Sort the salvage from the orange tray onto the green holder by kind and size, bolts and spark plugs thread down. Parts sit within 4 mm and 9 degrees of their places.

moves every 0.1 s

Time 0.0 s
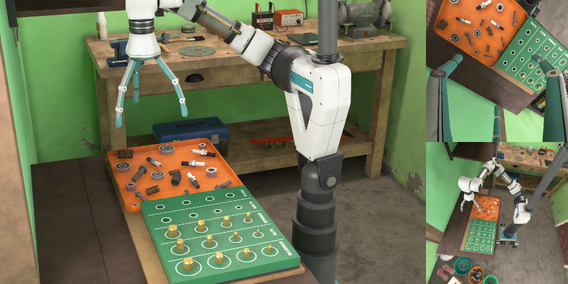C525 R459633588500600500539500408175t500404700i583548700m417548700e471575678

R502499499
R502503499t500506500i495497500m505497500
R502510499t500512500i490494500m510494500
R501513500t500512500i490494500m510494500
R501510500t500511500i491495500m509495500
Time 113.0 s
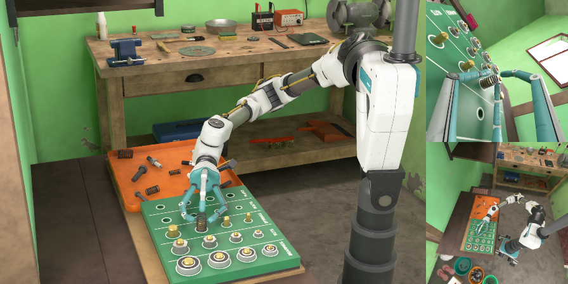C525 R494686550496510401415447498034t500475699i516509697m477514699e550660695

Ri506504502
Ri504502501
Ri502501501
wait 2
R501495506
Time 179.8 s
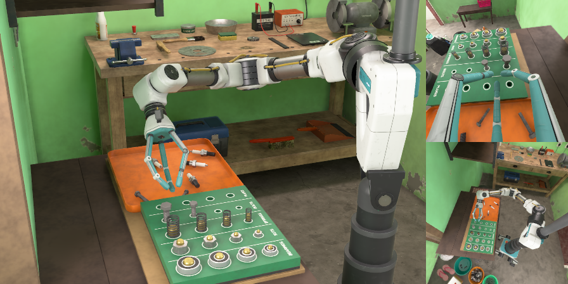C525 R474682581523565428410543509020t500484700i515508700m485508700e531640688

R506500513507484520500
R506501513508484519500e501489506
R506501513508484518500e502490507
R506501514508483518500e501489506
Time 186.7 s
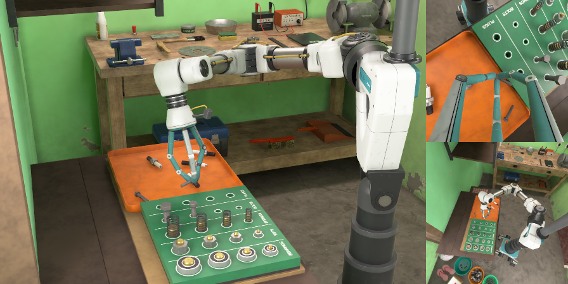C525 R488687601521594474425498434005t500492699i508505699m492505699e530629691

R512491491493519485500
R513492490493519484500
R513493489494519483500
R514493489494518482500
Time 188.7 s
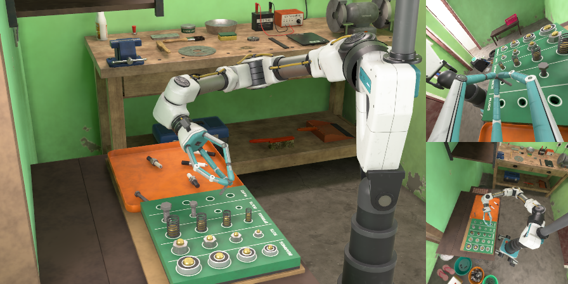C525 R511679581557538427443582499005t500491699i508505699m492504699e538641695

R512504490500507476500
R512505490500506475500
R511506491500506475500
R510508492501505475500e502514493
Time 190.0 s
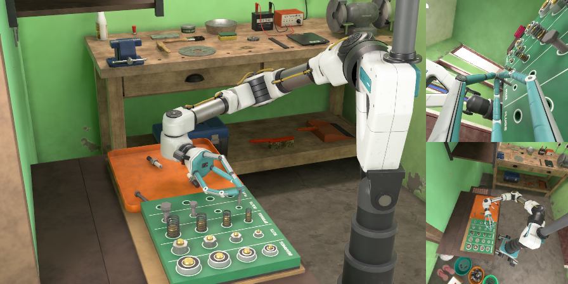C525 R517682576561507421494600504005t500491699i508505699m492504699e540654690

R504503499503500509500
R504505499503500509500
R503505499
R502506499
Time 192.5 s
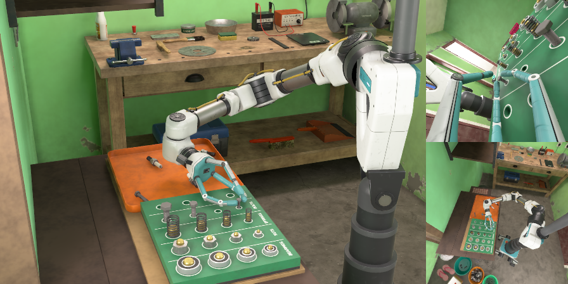C525 R518689576560514422486599507020t500483699i515508699m485508699e541655690

hold
hold
Rm499501501
hold
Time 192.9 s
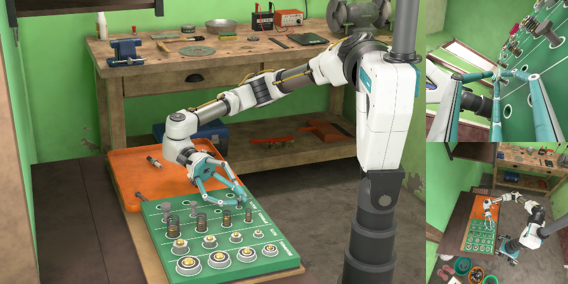C525 R518689576560514422486599507021t500483699i515508699m485508699e541655690

hold
Rm500501500
hold
hold
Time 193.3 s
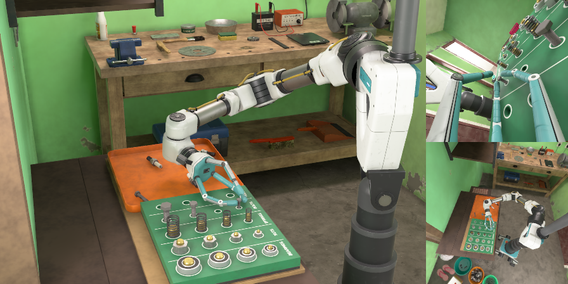C525 R518689576560514422486599507021t500483699i515508699m484509700e541655690

R497496505
R493493510501500500500m501501499
R490490511504500500500
R490489508509501500500m500499500
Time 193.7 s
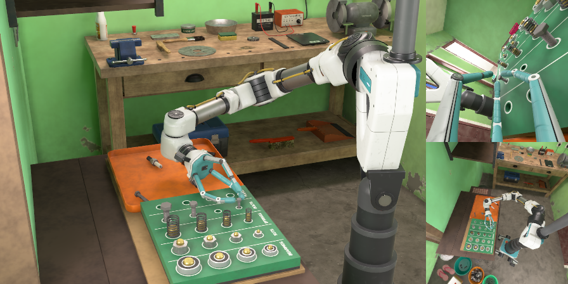C525 R516687579560515422486599508021t500483699i515508699m486510699e541653691

R487488505515502501500
R483486505521503501500t500499500i501501500m499500500
R478486506524504501500
R473487507526505501500
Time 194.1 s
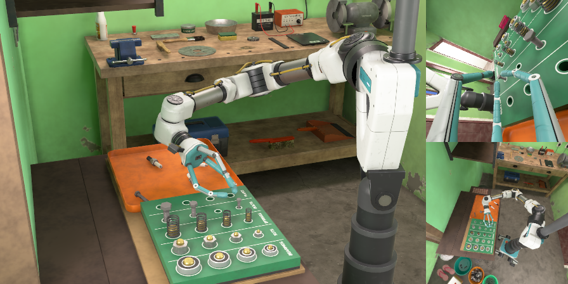C525 R511685581558530424486595527022t500482699i515509699m485509699e538645693

R470489508526506502500
R467490509526507502500
R465492510525508502500e482465493
R463493511525509503500
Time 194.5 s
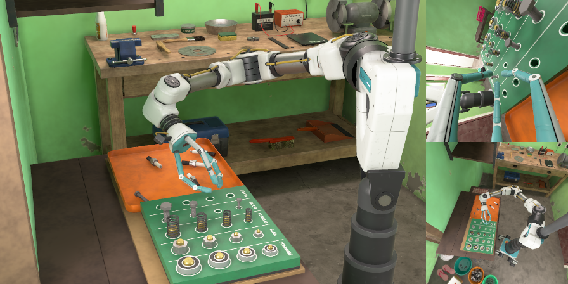C525 R500683585553551432488583554023t500482699i515509699m484509699e532635692

R461495511525510503500
R460496512525510504500
R460497512524511504500
R460498511524511505500
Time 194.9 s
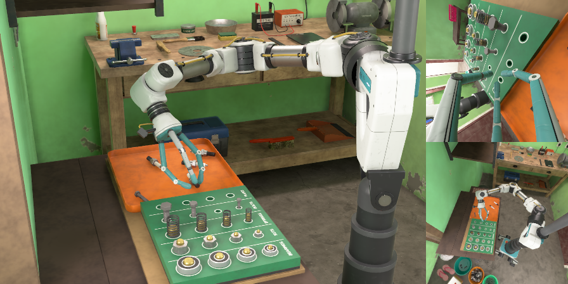C525 R486684589544570444492565575023t500482699i515509699m484509699e526625687

R460500511523512505500
R460501511523513506500
R461503511523514507500
R462504511522514508500
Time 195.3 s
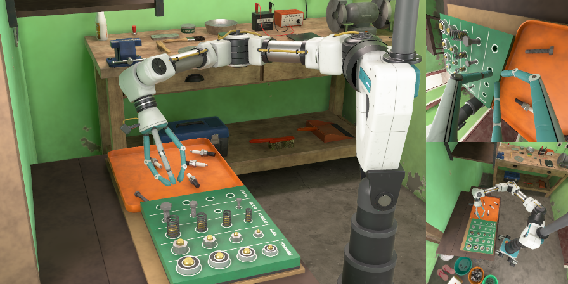C525 R472685594533585458501544590023t500482699i516509699m484509699e521618681

R464505509521514508500e488480480
R465506509521515509500
R467507508521515509500
R469507508520515510500
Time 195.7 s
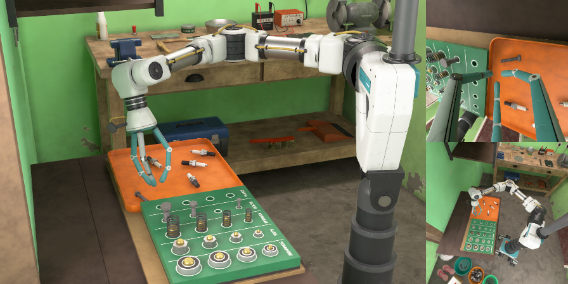C525 R460688599520595475513523596023t500482699i516509699m484509699e517612674

R473509506519515511500
R477510505518515511500
R483509503516514511500
R488508502513512509500
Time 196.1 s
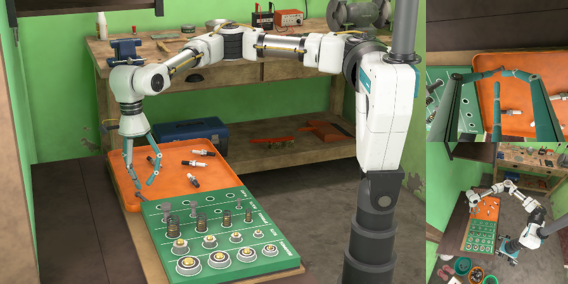C525 R450692602506600492528506596023t500482699i516509699m484509699e515609668

R494505500509508507500
hold
hold
hold
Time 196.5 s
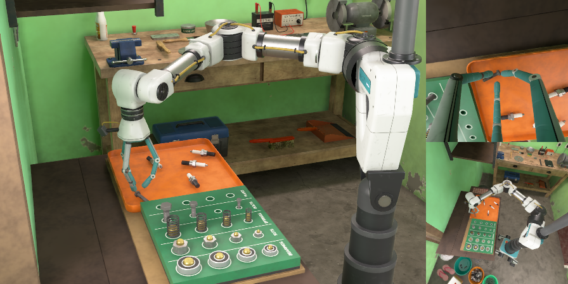C525 R448693603500600500534500594023t500482699i516509699m484509699e514608666

hold
R501504500
R501509500
R501515500
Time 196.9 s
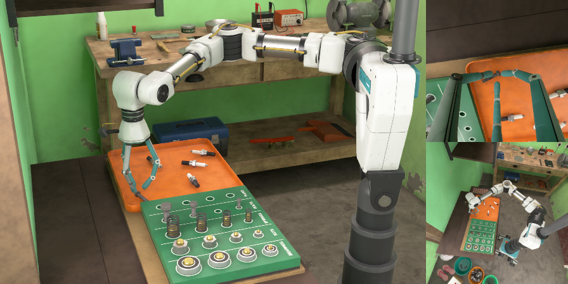C525 R448695603500600500534500594023t500482699i516509699m484509699e514609667

R501517500
R501515499
R501512499500499500500
hold
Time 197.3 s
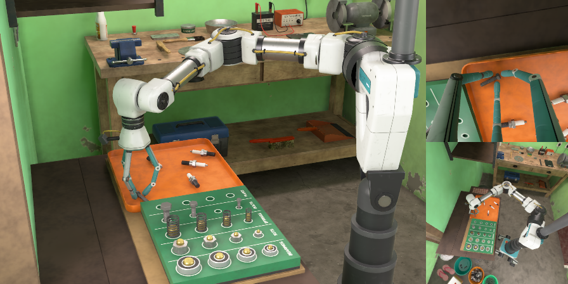C525 R448700603500600500534500594023t500482699i516509699m484509699e514612666

hold
R501500499500500500500
Rt500503500i498499500m502499500
Rt500505500i496498500m504498500
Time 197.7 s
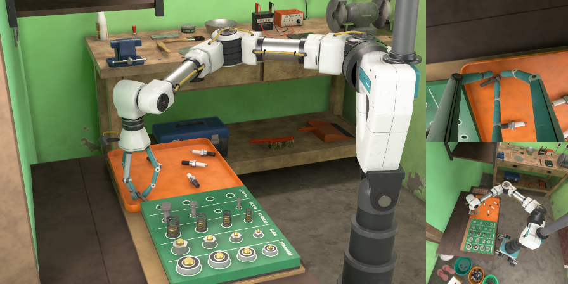C525 R448701603500600500533500594020t500484699i515508699m485509699e514612666

Rt500505500
Rt500505500i496498500m504498500
Rt500505500i496498500m504498500
Ri496498500m504497500
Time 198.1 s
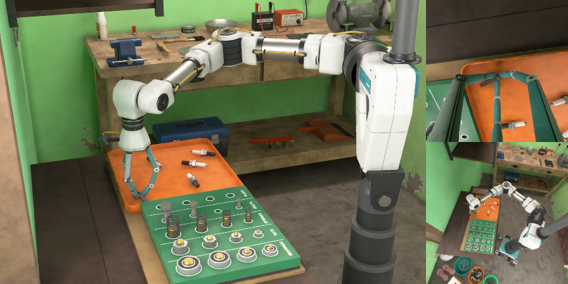C525 R448701603500600500534500594011t500489700i511506700m489507700e514612666

Rt500502499i498499499m502498499
Rt500505498i493496497m507495497
Rt500510496i489493495m512493495
Rt500511496i487492495m513492495
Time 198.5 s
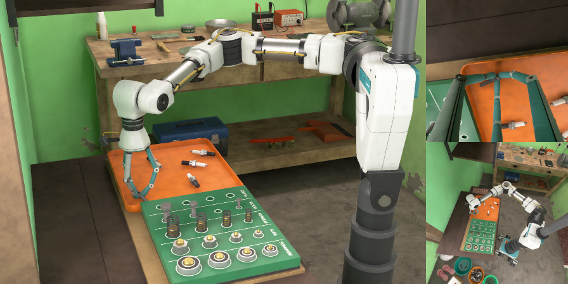C525 R448701603500600500534500594008t500490699i509506699m490506699e514612666

R501498499
R501495499
R501489499e500494500
R501481499m513492494e500489500
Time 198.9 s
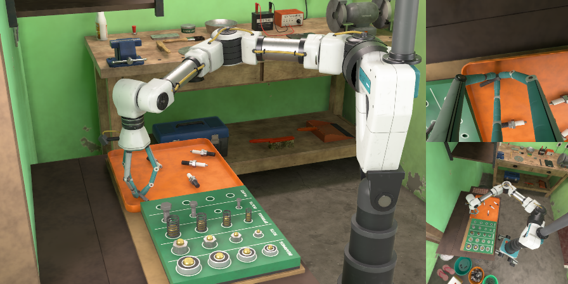C525 R448699603500600500533500594008t500491699i509506699m490506699e514612666

R501476499
R501480499
hold
hold
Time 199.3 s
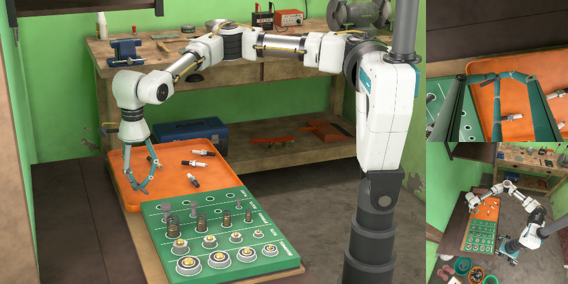C525 R448694603500600500534500594008t500491699i509505699m491506699e514608666

hold
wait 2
R502497499498497500500
R504495499496493500500
R507493498492487501500
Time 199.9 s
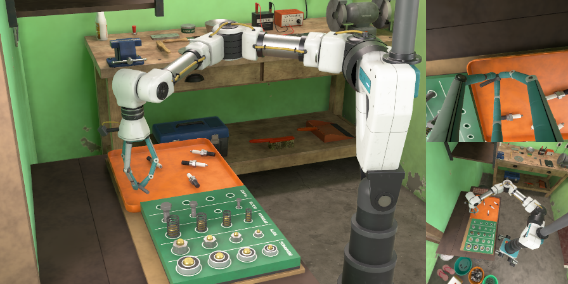C525 R448693603500600498530502595008t500491699i509505699m491506699e514608667

R509492497489483502500
R512491496487480503500
R513490496487479503500
R515490495486479504500
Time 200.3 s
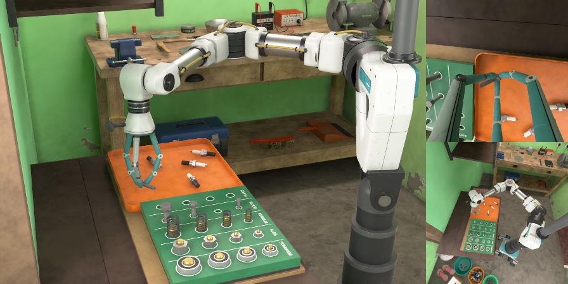C525 R452691601499599484508516598008t500491699i509505699m491506699e518610675

R515490494486479504500
R517490493486479505500e515506526
R518491493487479506500
R518491492487479507500
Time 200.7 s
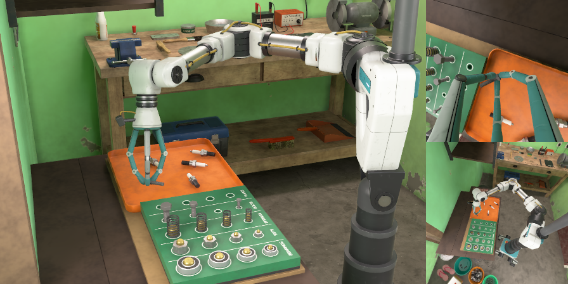C525 R457688598499595469484530594008t500491699i509505699m491506699e523612684

R519491492487480508500
R520492491487480509500
R520492491486480510500
R521493491486480510500
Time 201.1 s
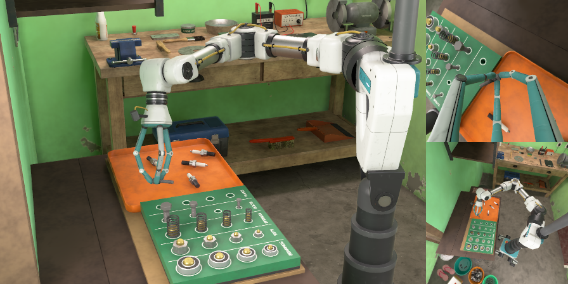C525 R463685595498589455461541583008t500491699i509505699m491506699e528615691

R521492491487481511500
R522493490487482511500
R523493489487482512500
R523493489487482513500
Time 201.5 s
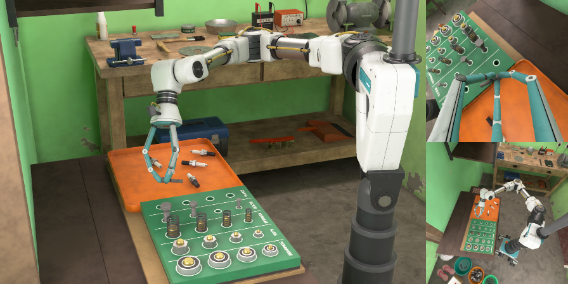C525 R469683591498582442440545566008t500491699i509505699m491506699e534620698

R523494490487483513500
R523494489487483514500
R523496489487484514500
R523496489487484515500e521512516
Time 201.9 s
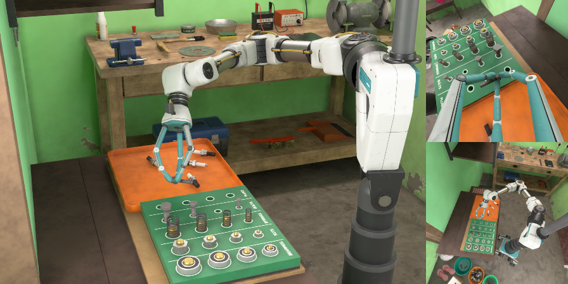C525 R476681587498572431422542547008t500491699i509505699m491506699e540624703

R523496489487485516500
R523496489487486517500
R523497488487486517500
R522498489487487518500
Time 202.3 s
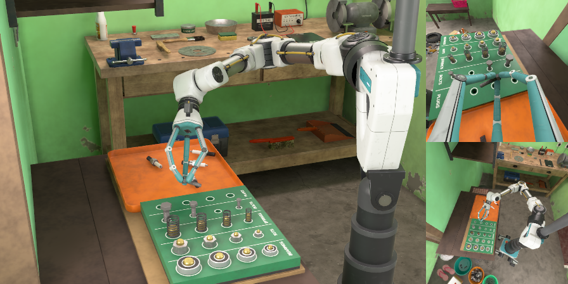C525 R483679583497561421409532528008t500491699i509505699m491506699e547628708

R522498489487487518500
R522499489487488519500
R522499489487489519500
R521500489487490519500
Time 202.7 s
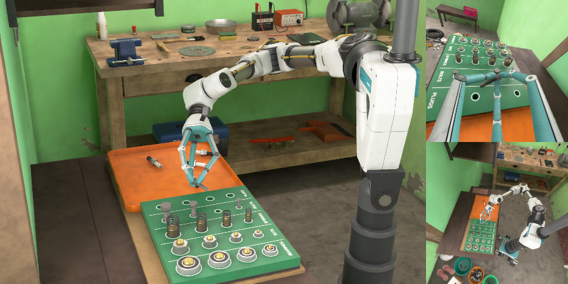C525 R490678580497548412402515512008t500491699i509505699m491506699e553633711

R521500490487490520500
R520501490487491520500
R519502490487492521500
R518503490487493521500
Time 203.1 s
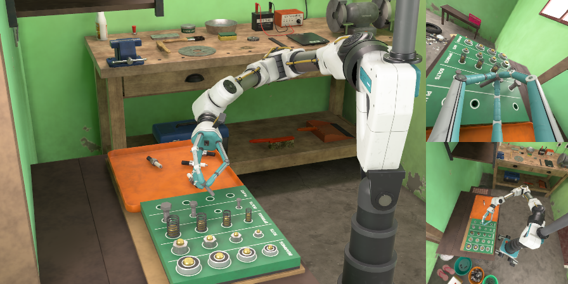C525 R496678576496534406400494502008t500491699i509505699m491506699e558640712

R517503490487493521500
R516504491487494521500
R515505492487495522500e518529496
R514507492487496522500e520531494
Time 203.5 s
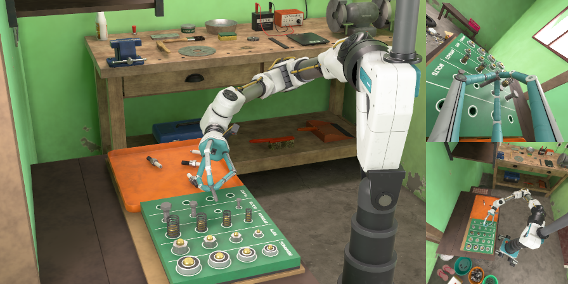C525 R501679574496519402404471498008t500491699i509505699m491506699e564649711

R513507493488496522500i488492495m512491495e520533492
R510507494489497520500e519533490
R508506495491498516500
R505504497494499511500
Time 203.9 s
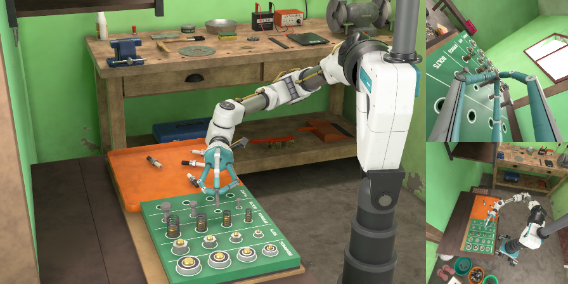C525 R504680572496507400413451500008t500490699i509505699m490506699e569659708

hold
hold
hold
hold
R501504498
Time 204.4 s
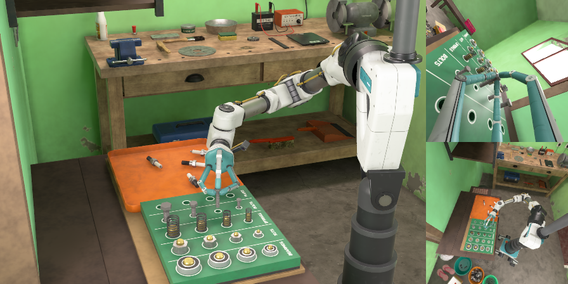C525 R504680572496505400414448500008t500490699i509505699m490506699e571661707

R502509498501500499500
R502512498
R501512498
R501508499
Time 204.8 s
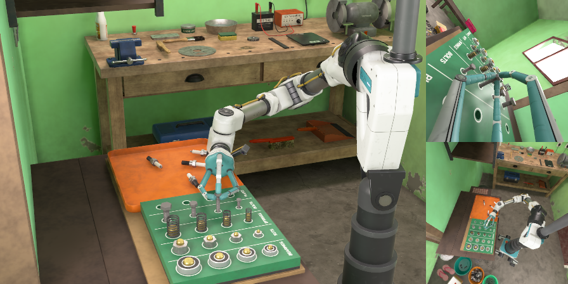C525 R504684571497506400414449500008t500490699i509505699m490506699e571663707

hold
hold
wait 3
R501503498
R501506498
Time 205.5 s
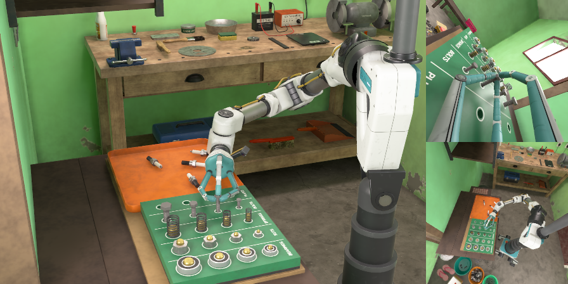C525 R504685572496506400414449500008t500490699i509505699m490506699e571663706

R501507498
hold
hold
R501499499
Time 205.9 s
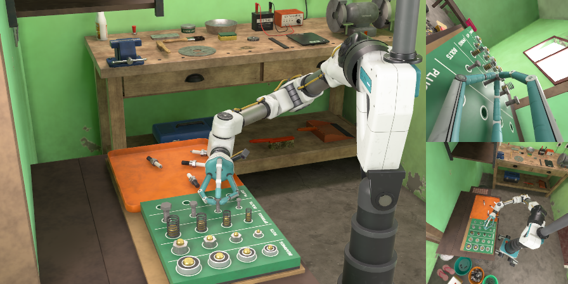C525 R504687572496506400414449500008t500490699i509505699m490506699e572664706

hold
hold
Rt500505499i494496498m506496498
Rt500501500i500500501m500500501
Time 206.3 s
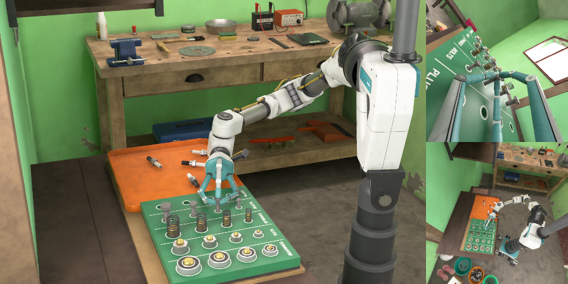C525 R504687572496506400414449500009t500490699i509505699m490506699e572664706

Rt500499500i501500500m499500500
Rt500499499i501501499m499501499
Rt500498499i502501499m499501499
Rt500497500i502501500m498501500
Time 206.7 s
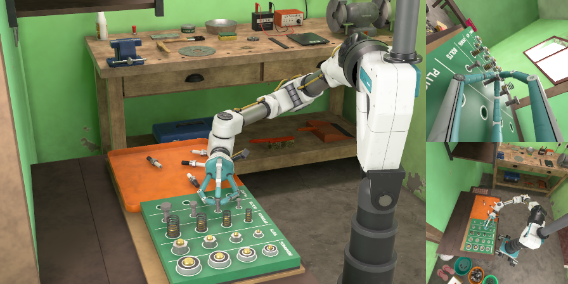C525 R504687572497506400414449500013t500488699i511507699m488507699e572664706

Rt500493500i505502500m495503500
Ri504502500
Rt500497500m497502500
Ri501501501m500500501
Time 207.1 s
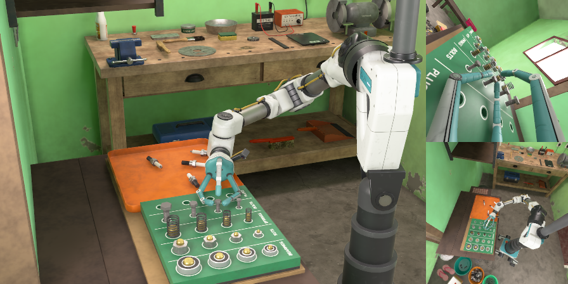C525 R504687572497506400414449500024t500481699i515509699m483510699e572664706

Rt500500501
hold
hold
hold
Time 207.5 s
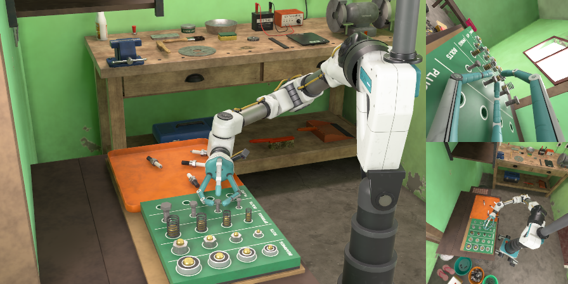C525 R504687572497506400414449500024t500481700i516509700m484509700e572664706

hold
hold
hold
R501496506
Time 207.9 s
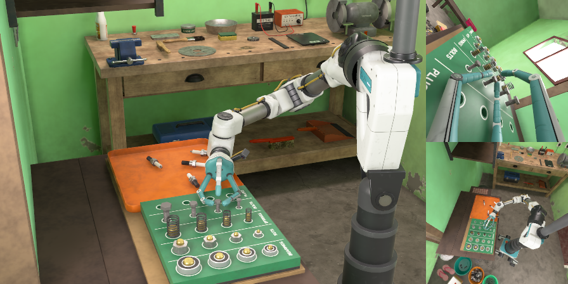C525 R504687572497506400414449500024t500481700i516509700m484509700e572664706

R501492513
R499489516504500500500
R496487516508500500500
R489486519515500501500
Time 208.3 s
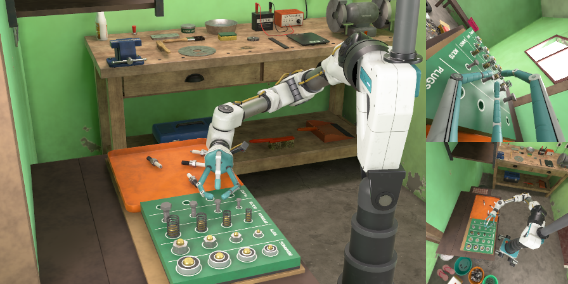C525 R503685577496511401414449498024t500481700i516509700m484509700e572660709

R484485525520500501500t500498500i502501500m498501500
R479485531523500501500t500495500i505503500m495503500
R476486534524499501500
R474489537525499501500e486461510
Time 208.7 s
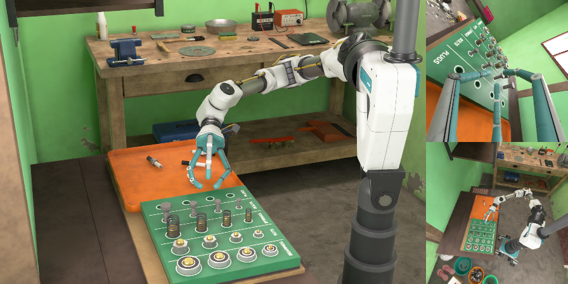C525 R497682587497534406415450485034t500477700i520512700m480512700e568647714

R472491539525499501500e485466506
R471493540525499501500
R471494541525499501500
R470496541525499501500
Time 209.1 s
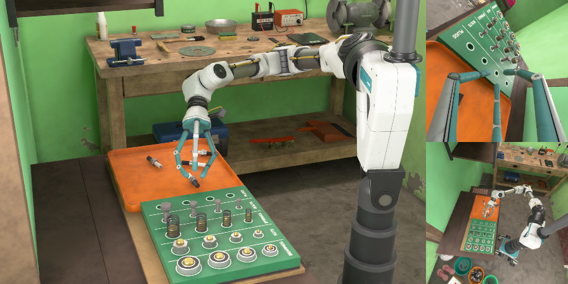C525 R487682601498558419415455471035t500476700i521512700m479512700e563637715

R471497541525499501500
R470499541525499501500
R470499541525499501500
R470501540525499501500
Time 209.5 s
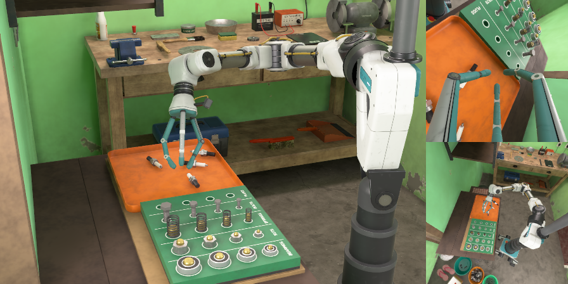C525 R477683616498578437416464459035t500476700i521512700m479512700e556633713

R471502540525498501500
R471504539525498501500
R472505538526498500500e472487483
R473506536526498500500e473487482
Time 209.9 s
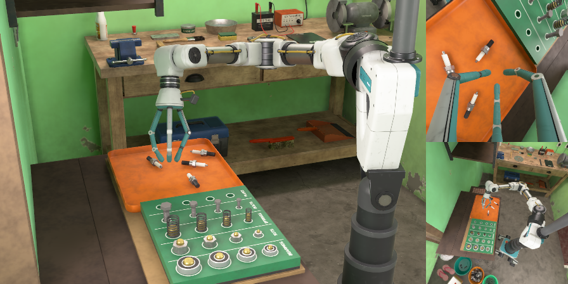C525 R468686630499592460417477449035t500476700i521512700m479512700e548629708

R474507534526498500500
R475509532525498500500
R477511529525498500500
R482512524522499500500
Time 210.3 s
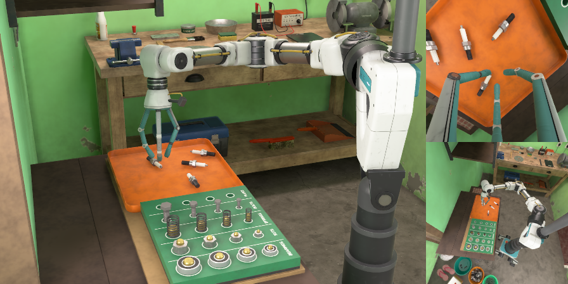C525 R460690643500599486419492442035t500476700i521512700m479512700e539626701

R486510517518499500500
R493506510512499500500
R497502504
hold
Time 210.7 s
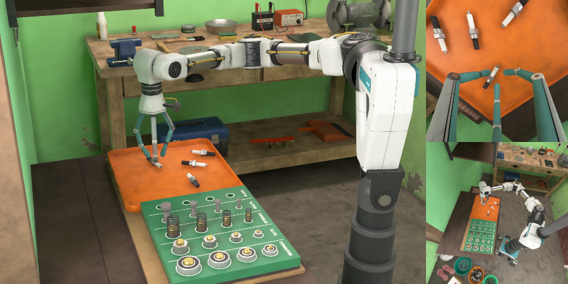C525 R457692647501600499419500441035t500476700i521512700m479512700e534625697

R501499499501500501500
hold
hold
hold
R501503499500501500500
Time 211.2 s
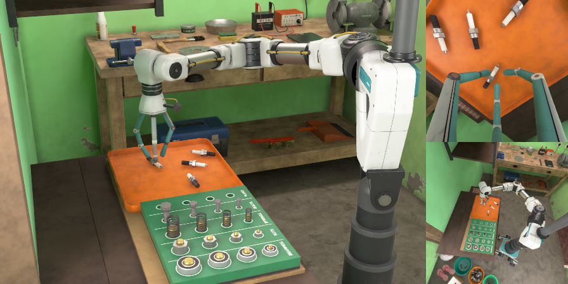C525 R457692647500600500419500441035t500476700i521512700m479512700e534626697

R501509498500502500500
R501515498
R500517498
R500516499
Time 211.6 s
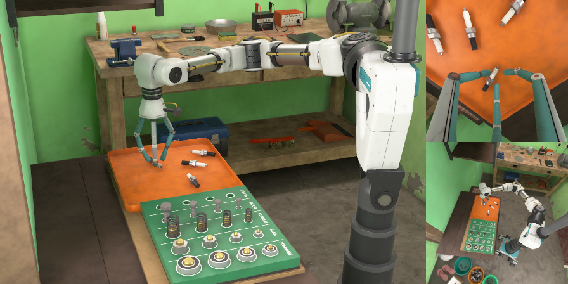C525 R457696647500600500418500442035t500476700i521512700m479512700e534627697

R501512499
R501507499
hold
hold
